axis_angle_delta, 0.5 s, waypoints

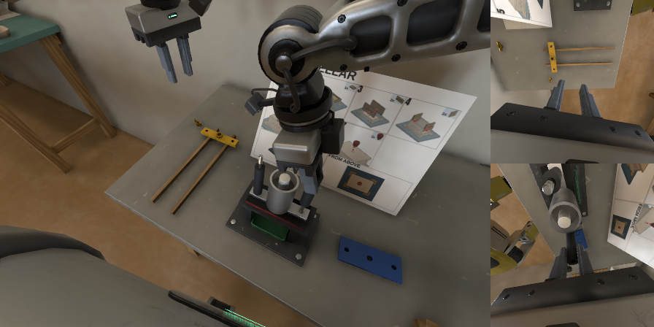R 330 -15 218, -5 -34 -94, 99 -15 0, 19. L 460 299 280, 0 0 -100, -92 40 0, 29. Base. Head 20 52. Camera 110 26 510, 58 21 -79, 34 -94 0

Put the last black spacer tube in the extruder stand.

right position: 0.0 0.0 -3.8; rotation: 0.92 -0.39 0.05 0.5; gripper: 1.5
left position: 0.0 0.0 0.0; rotation: 0.42 -0.89 -0.18 0.1
base: 0.0 0.0 0.0
head: -0.1 0.0
